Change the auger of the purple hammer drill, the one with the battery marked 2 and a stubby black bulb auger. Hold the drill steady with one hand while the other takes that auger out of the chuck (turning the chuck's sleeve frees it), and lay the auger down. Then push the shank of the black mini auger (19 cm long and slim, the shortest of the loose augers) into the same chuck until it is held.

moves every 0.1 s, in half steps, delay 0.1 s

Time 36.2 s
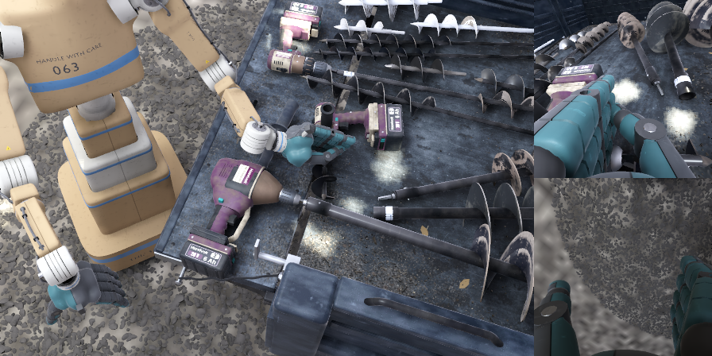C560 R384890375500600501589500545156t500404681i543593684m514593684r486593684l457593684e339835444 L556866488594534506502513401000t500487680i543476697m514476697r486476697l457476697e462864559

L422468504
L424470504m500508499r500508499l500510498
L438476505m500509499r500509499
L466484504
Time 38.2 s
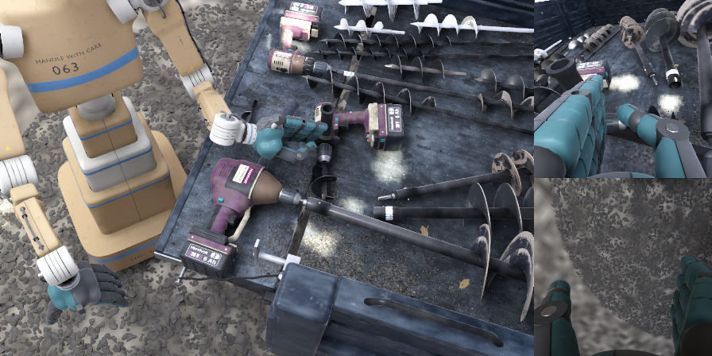C560 R384890375500600501589500545156t500404681i543593684m514593684r486593684l457593684e339835444 L538860489594534507502513401026t500509677i543457698m514457698r486457698l457457698e449869556

L498496500502502500500t500514503i500495500m500495500r500495500l500495500
L498494498512508505500t500514502i500495500m500495500r500495500l500495500
L498492498521516511500t500514502i500495500m500495500r500495500l500495500
L498490496525520515500t500514501i500495499m500495499r500495499l500495499
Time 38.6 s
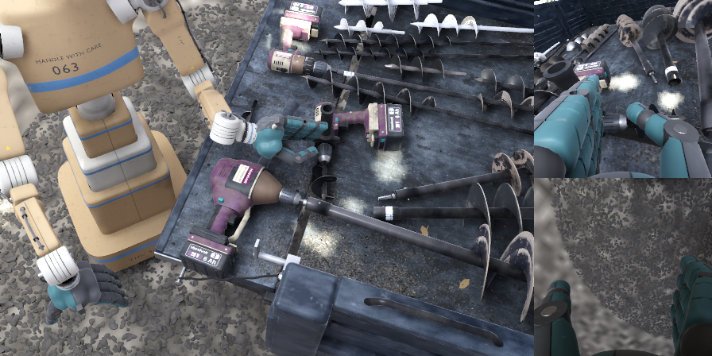C560 R384890375500600501589500545156t500404681i543593684m514593684r486593684l457593684e339835444 L538859488593537504496521402046t500523680i543452697m514452697r486452697l457452697e451868557

L500492496525522515500t500514501i500495499m500495499r500495499l500495499
L500492494525522515500t500514501i500495499m500495499r500495499l500495499
L500494494527520515500t500514500i500495499m500495499r500495499l500495499
L502494494525520515500t500514500i500495499m500495499r500495499l500495499
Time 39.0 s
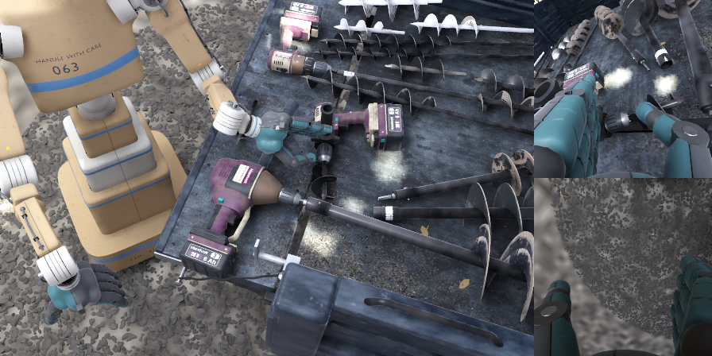C560 R384890375500600501589500545156t500404681i543593684m514593684r486593684l457593684e339835444 L538859487588548498477539411066t500537681i543446697m514446697r486446697l457446697e459865558

L502496494525520515500t500514499i500495499m500495499r500495499l500495499
L504494494525520515500i500495499m500495499r500495499l500495499
L504496494525520515500i500495499m500495499r500495499l500495499
L504498494525520515500i500495499m500495499r500495499l500495499
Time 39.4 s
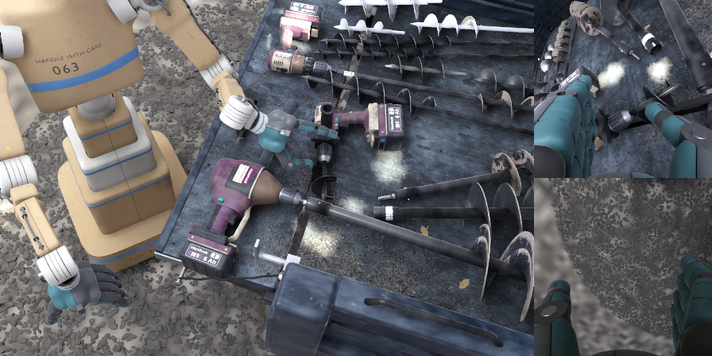C560 R384890375500600501589500545156t500404681i543593684m514593684r486593684l457593684e339835444 L540859485582557496461550423082t500549681i543441696m514441696r486441696l457441696e466861559

L504500494525520515500i500495499m500495499r500495499l500495499
L504500496525520515500i500495499m500495499r500495499l500495499
L506500498525520515500i500495499m500495499r500495499l500495499
L506502498525520515500i500495498m500495498r500495498l500495498
